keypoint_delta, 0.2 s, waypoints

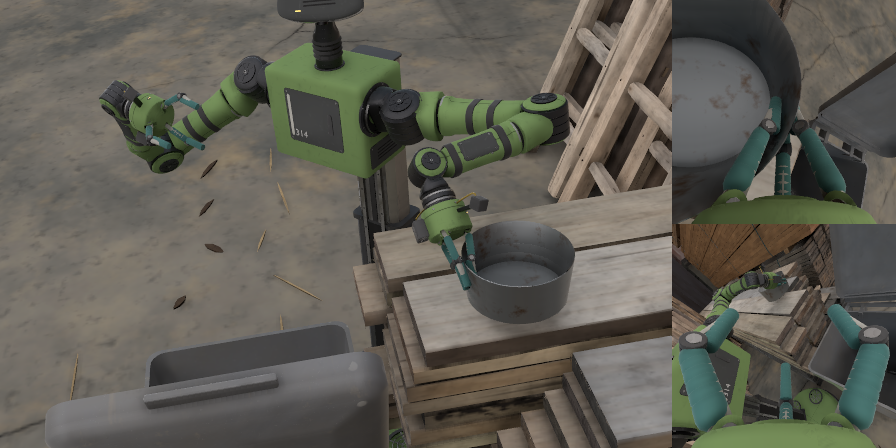R -390 845 1599, 77 12 -63, -64 1 -77, 102. L 134 1003 1241, 23 60 -77, -43 -64 -63, 8. Camera 2194, -6 57 82, 99 10 0

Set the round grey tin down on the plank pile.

R500500500 L517515498545503519532493511
